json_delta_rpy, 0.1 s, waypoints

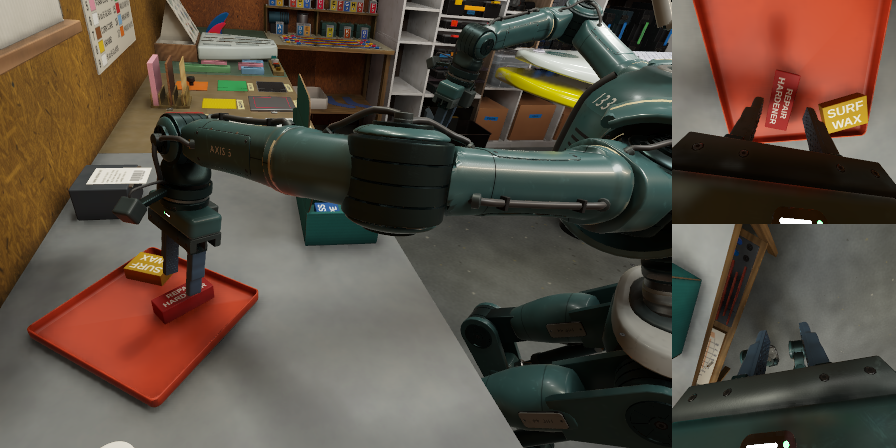R 435 -157 150, 17 3 -98, 0 -100 -3, 40. L 524 514 58, 0 18 -98, 100 -9 -1, 53. Base. Camera 101 758 460, 46 -70 -54, -80 -59 9

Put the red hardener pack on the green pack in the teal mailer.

{"right": {"position": {"x": 0.0, "y": -0.1, "z": 0.0}}, "left": {"position": {"x": -1.2, "y": 0.5, "z": -30.6}, "rotation": {"roll": 0.0, "pitch": -0.1, "yaw": 0.0}}, "base": {"forward": -0.3, "left": 0.3, "turn_left": 0.0}}
